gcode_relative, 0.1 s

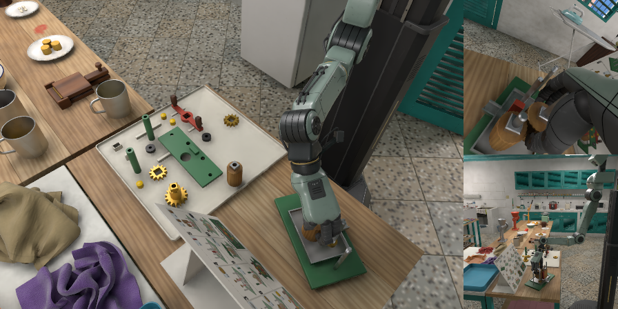R 505 320 94, -7 2 -100, 34 94 0, 54, tips 19 19 149, 31 91 150, 9 92 150, -13 52 67. Base. Camera 885 490 823, -36 -50 -79, -81 58 0

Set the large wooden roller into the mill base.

G91 G1 X0.0 Y0.0 Z9.8 A0.0 B0.0 C0.0 S59.6
M100 (thumb) 0.0 -3.2 -0.1
M100 (index) 0.0 5.2 0.0
M100 (middle) 0.0 4.2 0.0
M100 (ring) 0.0 0.0 1.1
